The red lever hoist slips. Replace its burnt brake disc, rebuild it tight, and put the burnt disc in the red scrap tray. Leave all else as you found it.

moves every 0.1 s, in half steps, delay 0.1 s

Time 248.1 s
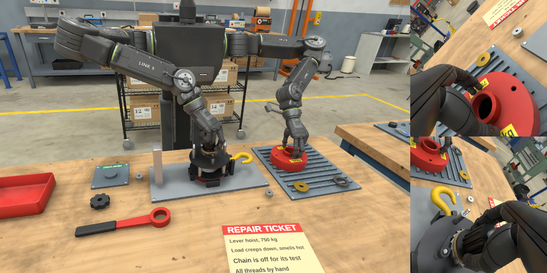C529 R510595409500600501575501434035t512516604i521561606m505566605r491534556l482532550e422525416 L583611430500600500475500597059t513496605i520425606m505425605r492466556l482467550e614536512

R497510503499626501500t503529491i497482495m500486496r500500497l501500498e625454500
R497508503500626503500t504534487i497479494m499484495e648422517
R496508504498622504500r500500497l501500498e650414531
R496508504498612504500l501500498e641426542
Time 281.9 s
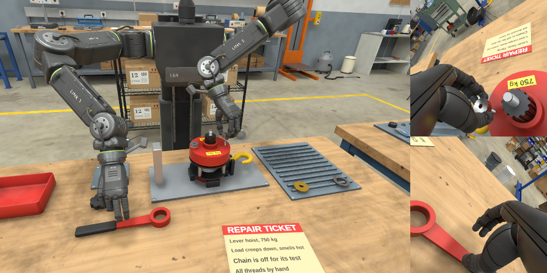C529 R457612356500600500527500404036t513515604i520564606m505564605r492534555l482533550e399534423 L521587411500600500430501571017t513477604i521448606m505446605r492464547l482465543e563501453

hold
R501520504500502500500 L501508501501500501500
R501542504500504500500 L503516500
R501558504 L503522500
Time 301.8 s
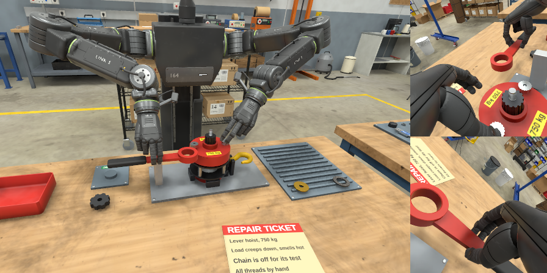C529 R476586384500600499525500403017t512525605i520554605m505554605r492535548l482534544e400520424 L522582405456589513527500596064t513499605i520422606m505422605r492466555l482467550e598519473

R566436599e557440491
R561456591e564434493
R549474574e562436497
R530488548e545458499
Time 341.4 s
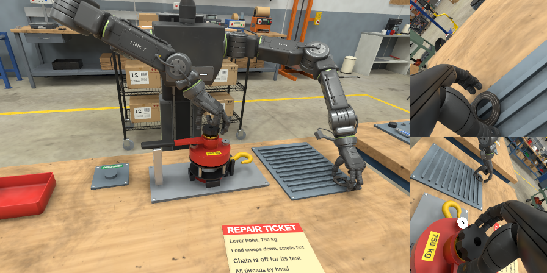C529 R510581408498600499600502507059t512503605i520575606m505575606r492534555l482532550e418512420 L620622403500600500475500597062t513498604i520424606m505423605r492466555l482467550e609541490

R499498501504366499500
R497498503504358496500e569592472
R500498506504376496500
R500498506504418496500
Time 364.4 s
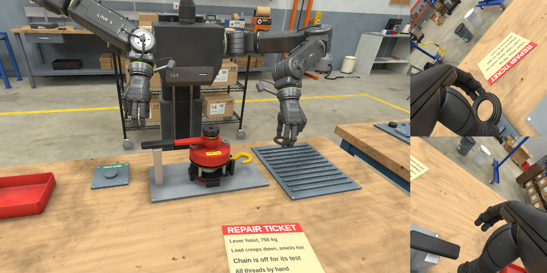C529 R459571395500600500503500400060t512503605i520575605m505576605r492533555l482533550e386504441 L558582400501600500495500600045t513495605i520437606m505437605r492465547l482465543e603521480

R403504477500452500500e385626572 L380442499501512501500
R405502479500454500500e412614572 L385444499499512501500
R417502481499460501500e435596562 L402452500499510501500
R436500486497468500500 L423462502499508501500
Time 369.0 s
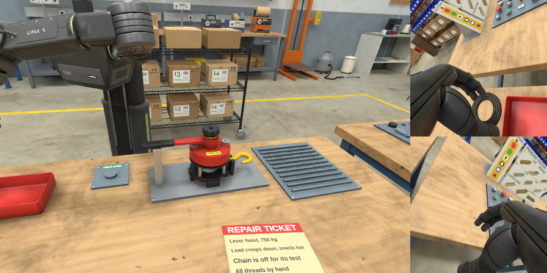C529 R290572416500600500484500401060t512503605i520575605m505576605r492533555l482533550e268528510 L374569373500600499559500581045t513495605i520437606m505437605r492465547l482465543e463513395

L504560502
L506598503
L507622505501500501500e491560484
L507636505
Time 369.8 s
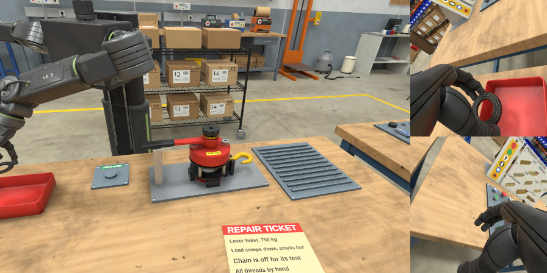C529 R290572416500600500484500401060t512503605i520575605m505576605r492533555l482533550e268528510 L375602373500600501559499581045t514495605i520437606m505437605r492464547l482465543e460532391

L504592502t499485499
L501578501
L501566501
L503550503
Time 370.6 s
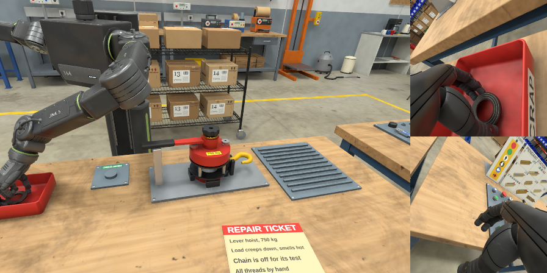C529 R290572416500600500484500401060t512503605i520575605m505576605r492533555l482533550e268528510 L375623373500600500559500581045t513495604i520437606m505437605r492464547l482465543e457545391

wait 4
L501500501
hold
hold
L501500501500498500500t500493500i499504499m500504499
L501500501500496500500t501500500i501500500m500501500
L501500501500494500500t500501500i500499500m500499500e493496498
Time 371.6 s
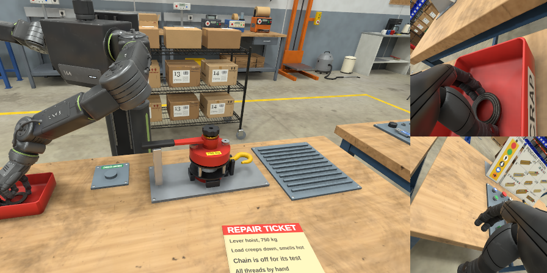C529 R290572416500600500484500401060t512503605i520575605m505576605r492533555l482533550e268528510 L375623373500600500559500581046t513496604i520437605m505437605r492464547l482465543e457545391

L503498500500492500500t500501500i500498500m500498500
L503482500t500501500i500497500m500497500
L504460502t500502500i500496500m500497500
L507428507t500506500i500488500m500489500r500500502l500500501
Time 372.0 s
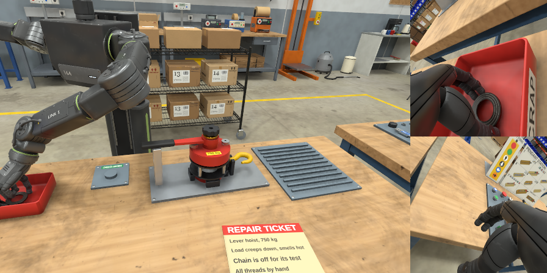C529 R290572416500600500484500401060t512503605i520575605m505576605r492533555l482533550e268528510 L375622373500600500556500583050t513498604i520435605m505435605r492464547l482465543e456543391

L513406515t500503500r500501503l501502503e525442501
L521390529500502500500t499500500m500492500r500502506l500502504e538430506
Re500500494 L533386543500504500500t500496500l500501502e546428512
L539386554r500500503l500500501
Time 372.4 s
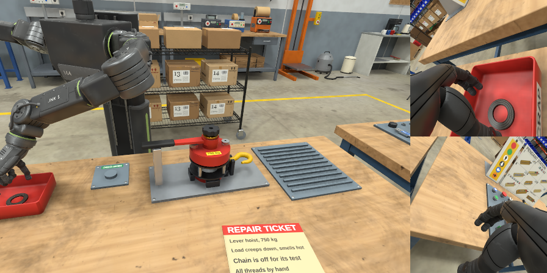C529 R290572416500600500484500401060t512503605i520575605m505576605r492533555l482533550e268527510 L377607376499600500556500583064t513501604i520424606m505425605r492466552l482467546e462533392

L544388560501504499500r500500502l500500501
L544388560501504499500t500499500r500500502
L544392557l500500501e554440529
L539408551500504500500l500500501e545448529
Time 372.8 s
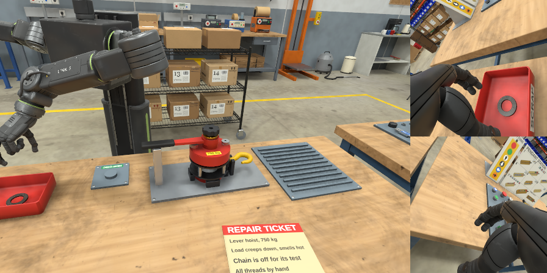C529 R290572416500600500484500401060t512503605i520575605m505576605r492533555l482533550e268528510 L385587386499600500558501582061t513498604i520424605m505424605r492466555l482467548e472523396

L531428540r500500501l500500501
L519456526l500500501
L509476513501502499500l501500502
L504492504
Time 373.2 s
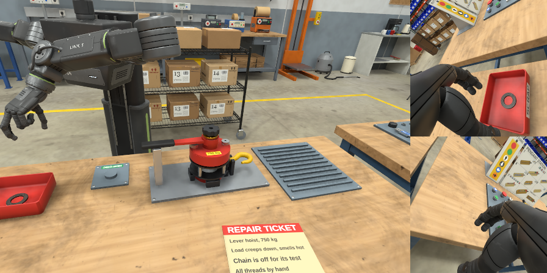C529 R290572416500600500484500401060t512503605i520575605m505576605r492533555l482533550e268528510 L388578391499600499559501581061t513498604i520424605m505424605r492466556l482467549e477518399

hold
hold
hold
hold
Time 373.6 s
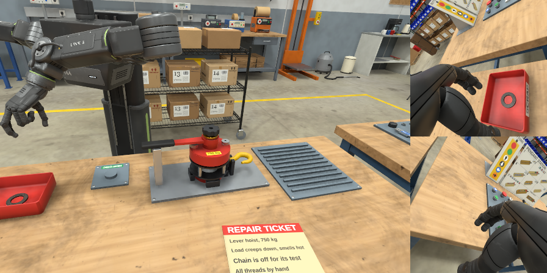C529 R290572416500600500484500401060t512503605i520575605m505576605r492533555l482533550e268528510 L388577391500600500559500581061t513498604i520424605m505424605r492466556l482467550e477518399

hold
hold
hold
hold
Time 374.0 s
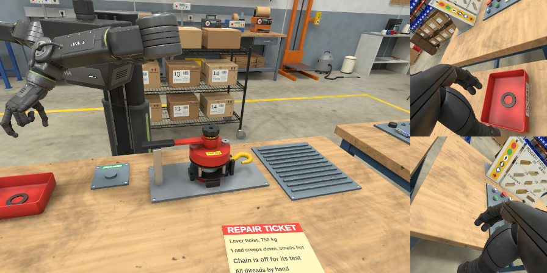C529 R290572416500600500484500401060t512503605i520575605m505576605r492533555l482533550e268528510 L388577391500600500559500581061t513498604i520424605m505424605r492466556l482467550e477518399

hold
hold
hold
hold
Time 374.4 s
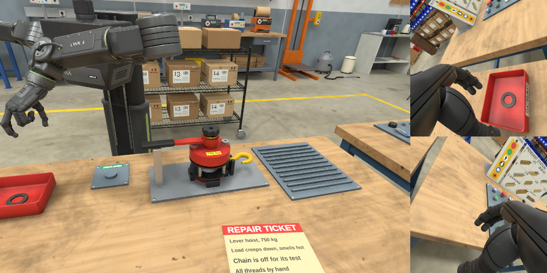C529 R290572416500600500484500401060t512503605i520575605m505576605r492533555l482533550e268528510 L388577391500600500559500581061t513498604i520424605m505424605r492466556l482467550e477518399

done
